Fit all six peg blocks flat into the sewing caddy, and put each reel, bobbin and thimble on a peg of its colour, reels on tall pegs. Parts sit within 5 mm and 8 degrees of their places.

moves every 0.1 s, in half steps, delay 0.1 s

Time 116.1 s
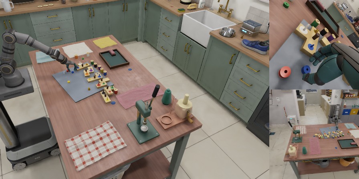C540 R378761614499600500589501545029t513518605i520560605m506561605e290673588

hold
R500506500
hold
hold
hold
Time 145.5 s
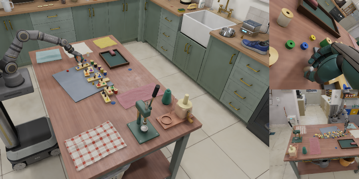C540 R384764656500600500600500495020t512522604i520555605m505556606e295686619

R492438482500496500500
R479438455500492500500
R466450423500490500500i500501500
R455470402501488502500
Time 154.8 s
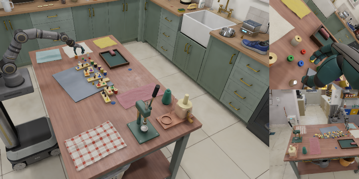C540 R384745658500600500588499547040t512513604i520566605m505566605e296679605

R417438426499498503500
R417438426
R418440428498498501500
R425448434498498501500
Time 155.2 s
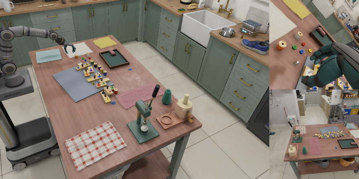C540 R368734645500600501588499548040t512513604i520566605m505566605e280670592

R435460442
R452480457
R471498473
R488506486
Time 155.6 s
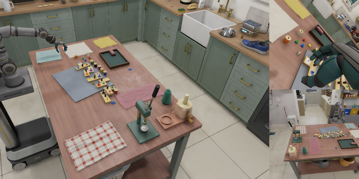C540 R356726634501600500587499548040t512513604i520566605m505566605e266668582

R498504494
hold
hold
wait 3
R503500501
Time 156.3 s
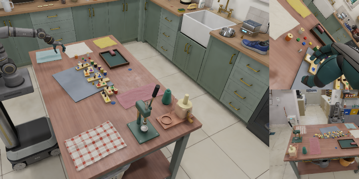C540 R354727632500600500588500548040t512513604i520566605m505566605e264668581

hold
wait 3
B499498500
B498495500
B497490500
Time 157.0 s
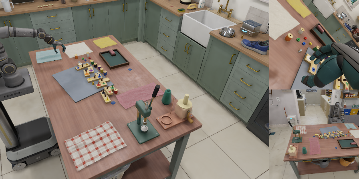C540 R354727632500600500588500548040t512513604i520566605m505566605e264668581

B495486500
B494482500
B492478500
B491474500
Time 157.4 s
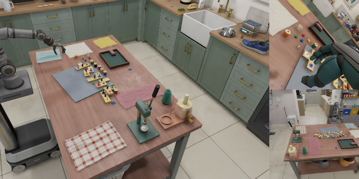C540 R355727626500600500588500548040t512513604i520566605m505566605e265668575

B489470500
B488467500
B487463500
B486460500
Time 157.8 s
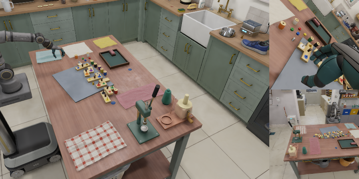C540 R357727612500600500588500548040t512513604i520566605m505566605e267668562

B485456500
B483453500
B482449500
B481446500
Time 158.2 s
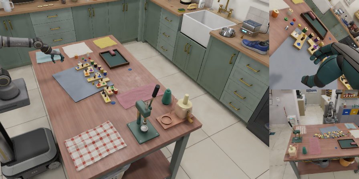C540 R361727593500600500588500548040t512513604i520566605m505566605e270668544

B481444500
B480442501
B478439501
B477436500
